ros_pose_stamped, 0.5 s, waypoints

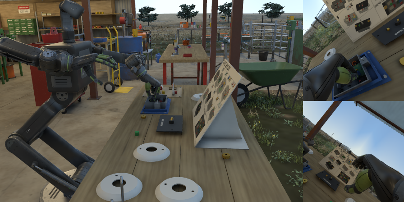R 328 -401 246, 67 19 -71, 69 18 70, 70, tips 15 5 125, 21 89 126, 4 89 125, -12 90 122, -27 91 108. L 471 -71 45, -1 -4 -100, -100 -4 1, 0, tips 15 -39 125, 17 -48 125, 6 -45 63, -10 -42 56, -22 -42 51. Base. Camera 636 -1460 460, -12 95 -29, 99 12 -3
right_pose: {position: {x: 0.3281, y: -0.4006, z: 0.2456}, orientation: {x: 0.562, y: 0.735, z: 0.303, w: 0.227}}
right_gripper: {position: 0.0695}
right_thumb: {thumb_x: 0.0151, thumb_y: 0.0046, thumb_z: 0.1246}
right_index: {index_x: 0.0210, index_y: 0.0891, index_z: 0.1257}
right_middle: {middle_x: 0.0040, middle_y: 0.0891, middle_z: 0.1254}
right_ring: {ring_x: -0.0124, ring_y: 0.0901, ring_z: 0.1217}
right_little: {little_x: -0.0274, little_y: 0.0913, little_z: 0.1081}
left_pose: {position: {x: 0.4709, y: -0.0706, z: 0.0449}, orientation: {x: 0.721, y: -0.693, z: 0.008, w: 0.018}}
left_gripper: {position: 0.0000}
left_thumb: {thumb_x: 0.0149, thumb_y: -0.0391, thumb_z: 0.1247}
left_index: {index_x: 0.0171, index_y: -0.0484, index_z: 0.1247}
left_middle: {middle_x: 0.0064, middle_y: -0.0449, middle_z: 0.0629}
left_ring: {ring_x: -0.0104, ring_y: -0.0424, ring_z: 0.0560}
left_little: {little_x: -0.0219, little_y: -0.0420, little_z: 0.0512}
base: {forward: 0.0000, left: 0.0000, turn_left: 0.000}

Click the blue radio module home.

right_pose: {position: {x: 0.3288, y: -0.4006, z: 0.2455}, orientation: {x: 0.562, y: 0.735, z: 0.302, w: 0.227}}
right_gripper: {position: 0.0692}
right_thumb: {thumb_x: 0.0152, thumb_y: 0.0048, thumb_z: 0.1241}
right_index: {index_x: 0.0210, index_y: 0.0894, index_z: 0.1256}
right_middle: {middle_x: 0.0040, middle_y: 0.0889, middle_z: 0.1254}
right_ring: {ring_x: -0.0125, ring_y: 0.0899, ring_z: 0.1217}
right_little: {little_x: -0.0275, little_y: 0.0918, little_z: 0.1082}
left_pose: {position: {x: 0.4668, y: -0.0687, z: 0.0230}, orientation: {x: 0.721, y: -0.693, z: -0.003, w: 0.020}}
left_thumb: {thumb_x: 0.0168, thumb_y: -0.0541, thumb_z: 0.1197}
left_index: {index_x: 0.0189, index_y: -0.0370, index_z: 0.1204}
left_middle: {middle_x: 0.0064, middle_y: -0.0443, middle_z: 0.0634}
left_ring: {ring_x: -0.0106, ring_y: -0.0424, ring_z: 0.0557}
left_little: {little_x: -0.0214, little_y: -0.0420, little_z: 0.0512}
base: {forward: -0.0001, left: -0.0002, turn_left: 0.000}
